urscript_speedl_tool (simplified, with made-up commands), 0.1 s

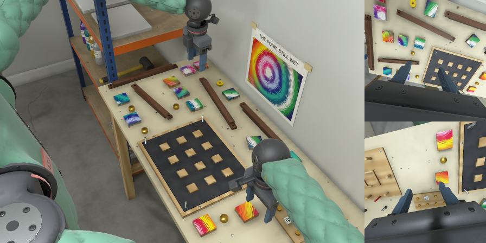R 201 880 567, 0 100 -1, -50 0 87, 67. L 43 778 1097, -1 100 0, 51 0 -86, 68. Base. Camera 1029, -1 70 72, 100 1 0

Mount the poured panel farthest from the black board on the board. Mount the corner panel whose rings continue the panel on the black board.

right: speedl(in_tool([-0.072, 0.185, 0.148, -0.02, 0.02, 0.03]), a=5)
right: rq_move(99)
left: speedl(in_tool([0.175, -0.239, 0.082, 0.00, 0.01, 0.04]), a=5)
left: rq_move(98)
set_base([0.000, -0.001, -0.01])
